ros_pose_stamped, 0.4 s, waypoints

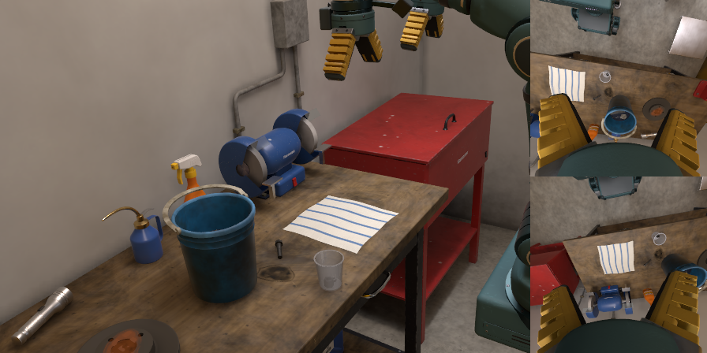R 388 -28 522, 13 -1 -99, 0 100 -1, 87. L 386 259 536, 0 0 -100, 0 100 0, 87. Camera -59 1040 758, 60 -69 -41, -78 -61 -11
right_pose: {position: {x: 0.3884, y: -0.0284, z: 0.5221}, orientation: {x: 0.001, y: 0.998, z: -0.004, w: 0.065}}
right_gripper: {position: 0.0870}
left_pose: {position: {x: 0.3864, y: 0.2586, z: 0.5358}, orientation: {x: 0.000, y: -1.000, z: 0.000, w: 0.000}}
left_gripper: {position: 0.0869}

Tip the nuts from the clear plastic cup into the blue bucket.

right_pose: {position: {x: 0.3894, y: 0.0466, z: 0.3950}, orientation: {x: -0.001, y: 0.979, z: 0.001, w: 0.204}}
left_pose: {position: {x: 0.3864, y: 0.2585, z: 0.5359}, orientation: {x: 0.000, y: -1.000, z: 0.000, w: 0.000}}
left_gripper: {position: 0.0870}
